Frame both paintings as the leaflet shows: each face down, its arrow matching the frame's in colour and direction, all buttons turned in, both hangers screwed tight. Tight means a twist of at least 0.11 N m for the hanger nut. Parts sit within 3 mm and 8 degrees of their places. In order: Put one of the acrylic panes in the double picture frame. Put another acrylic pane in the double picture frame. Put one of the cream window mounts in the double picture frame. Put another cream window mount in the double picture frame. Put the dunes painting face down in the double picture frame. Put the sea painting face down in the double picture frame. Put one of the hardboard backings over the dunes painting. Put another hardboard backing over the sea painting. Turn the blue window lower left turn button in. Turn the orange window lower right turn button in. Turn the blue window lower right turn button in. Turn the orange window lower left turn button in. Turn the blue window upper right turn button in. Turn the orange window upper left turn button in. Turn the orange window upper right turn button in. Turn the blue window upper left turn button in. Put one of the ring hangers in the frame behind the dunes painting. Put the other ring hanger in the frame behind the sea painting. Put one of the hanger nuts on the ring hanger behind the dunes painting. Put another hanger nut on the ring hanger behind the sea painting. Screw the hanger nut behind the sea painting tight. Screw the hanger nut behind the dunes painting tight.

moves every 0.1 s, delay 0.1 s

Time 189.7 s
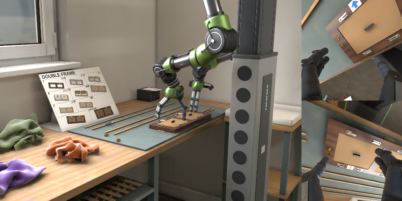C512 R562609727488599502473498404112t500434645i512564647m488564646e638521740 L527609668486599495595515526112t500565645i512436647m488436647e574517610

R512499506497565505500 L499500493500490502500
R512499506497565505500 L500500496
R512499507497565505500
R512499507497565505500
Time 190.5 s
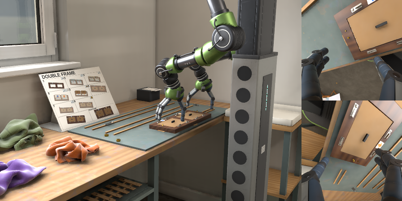C512 R570608731488598515402485514112t500434645i512564647m488564646e640521731 L527609665484599493589517541112t500565645i512436647m488436647e579515610

R511500506497565506500
R511500506497565506500
R511500506497562505500
R511500506497558505500
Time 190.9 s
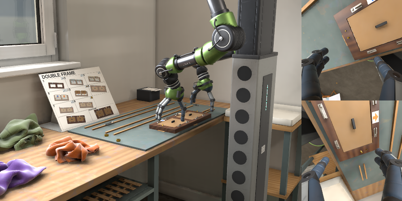C512 R573609733494598519437481575112t500434645i512564647m488564646e645519723 L527609665484599493589517541112t500565645i512436647m488436647e579515610

R509500505498550505500
R507501504498542504500
R505501503499531503500
R503500503499521502500
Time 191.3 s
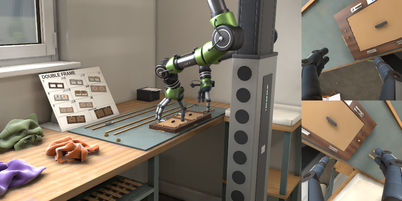C512 R577609735500598518491482598112t500434645i512564647m488564646e648516714 L527609665484599493589517541112t500565645i512436647m488436647e579515610

hold
R501500501500505501500
hold
hold
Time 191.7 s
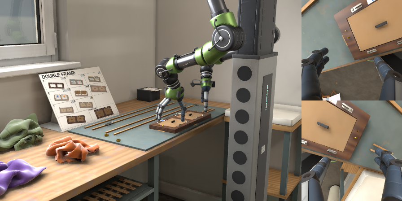C512 R577609735502599517509483598112t500434645i512564647m488564646e649515710 L527609665484599493589517541112t500565645i512436647m488436647e579515610

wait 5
R499500501
hold
hold
R500500500
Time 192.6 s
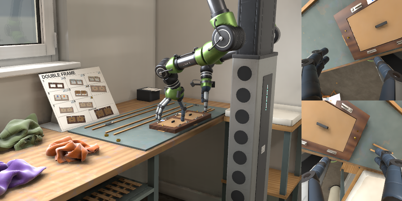C512 R577609736501598517509483598112t500434645i512564647m488564646e649515710 L527609665484599493589517541112t500565645i512436647m488436647e579515610

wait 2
R500505500 L499505500
R500510500 L499509500
R500514500 L499514500
R500515500 L500515501
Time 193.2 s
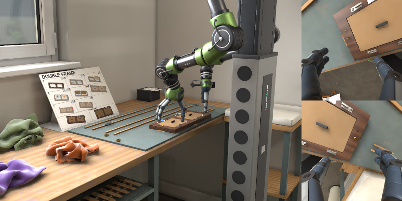C512 R577610736502598517509483598112t500434645i512564647m488564646e649516710 L527610665484599493589517541112t500565645i512436647m488436647e578516610

R499512501 L499512502
R497508502 L498507503
R492503503 L495503506
R488501505 L492501509
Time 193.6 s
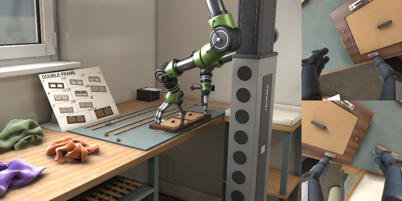C512 R577614736502598517509483598112t500434645i512564647m488564646e647517711 L526614665484599493589517541112t500565645i512436647m488436647e577517611

R487500508 L488500510
R487500511 L485500508
R491500513t500501500 L484500504
R495500513 L485500501t500499500
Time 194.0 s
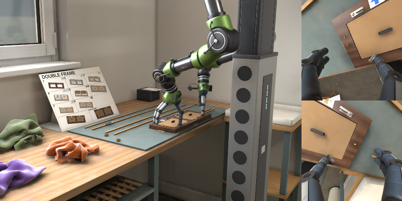C512 R573615738501598517509483598113t500434645i512564647m488564646e644518712 L524614668485599493590517541113t500566645i512436647m488436647e574518614

R499500510 L490500499
R499499506t500502501 L495499498t500498501
R499494500 L500494501
R497489494 L505490505t500498501
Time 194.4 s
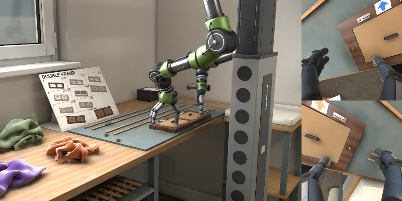C512 R572615741501599517509483598113t500434645i512564647m488564646e641519711 L520614668485599493589517541113t500566645i512436647m488436647e574519617

R494490479t500503501 L518490513
R491494463t500501500 L532493521
R490498450t500500499 L543497526t500501500
R490500447 L546500527
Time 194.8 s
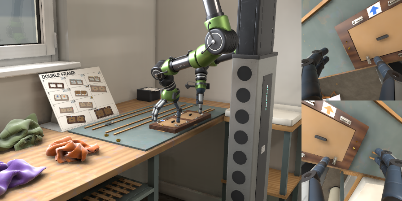C512 R570612736502598518509482598111t500436646i512564647m488564646e644518715 L524612671484598492589518541111t500564646i512436647m488436647e572518612

R493504460t500499500 L535505520
R496509476t500499500 L521510511
R497509491 L507509505
R497507499 L500507503
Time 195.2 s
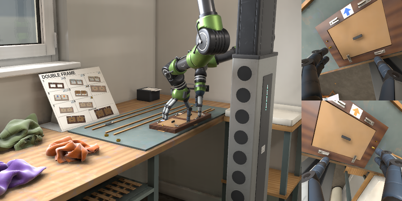C512 R568613723502598518509482598112t500435645i512564647m488564646e646519727 L536613678484598492589518541112t500566646i512436647m488436647e562518604

R495503505 L494503503
R492501509 L489501505
R488500510 L487500508
R485500509 L487500511t500499500
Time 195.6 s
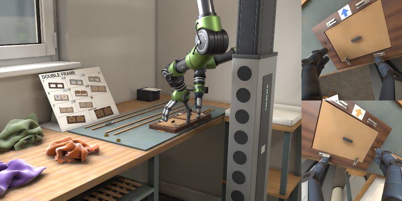C512 R566614723502598517509483598112t500434645i512564647m488564646e645519726 L535614679485599493589517541113t500566646i512436647m488436647e562519606

R485500504 L491500513
R485500501 L494500514
R489500498 L498500511t500499499
R495499498 L500499506t500500499
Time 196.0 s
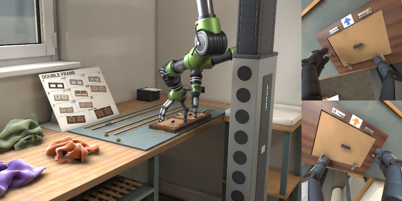C512 R562614725501598517509483598111t500435645i512564647m488564646e641521725 L531614683485599493590517541111t500565646i512436647m488436647e561520610

R499494500t500498500 L499494501
R499490505 L495489499t500504499
R487490514t500496499 L482490507t500504499
R472493524 L468494518t500502500
